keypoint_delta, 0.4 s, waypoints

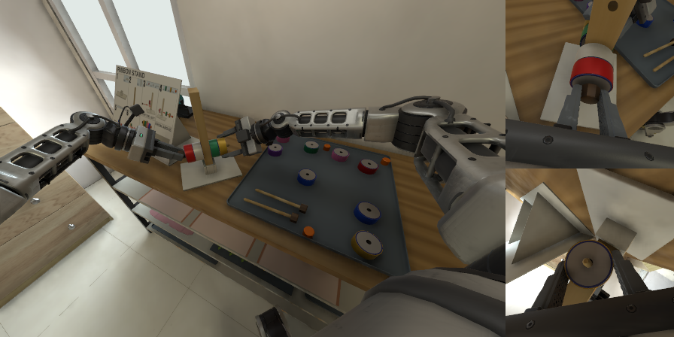R -97 320 470, -88 45 15, 25 70 -66, 56. L -232 318 422, 77 58 28, 35 -1 -94, 22. Base. Head -23 42. Camera 415, 0 67 74, 100 0 0

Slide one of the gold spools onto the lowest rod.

R500500500497491508503509492 L500500500492500521507500479 B500500500
